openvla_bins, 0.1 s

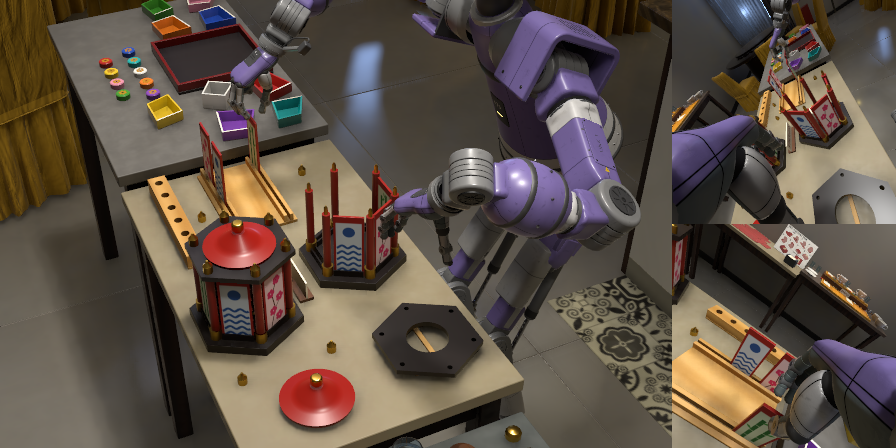R -182 -251 2171, 3 79 61, -91 27 -31, 23, tips 15 28 124, 24 66 125, 6 66 125, -10 40 66. L 143 32 1660, 1 79 61, 69 43 -57, 96, tips 15 12 123, 21 -106 124, 4 -106 125, -13 -107 122. Base. Camera 1270, -2 -79 -61

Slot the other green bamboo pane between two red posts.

127 133 133 128 128 128 61 128 128 128 128 128 128 128 128 128 128 128 128 128 128 128 128 128 128 255 128 128 128 128 128 128 128 128 128 128 128 128 128 128 128
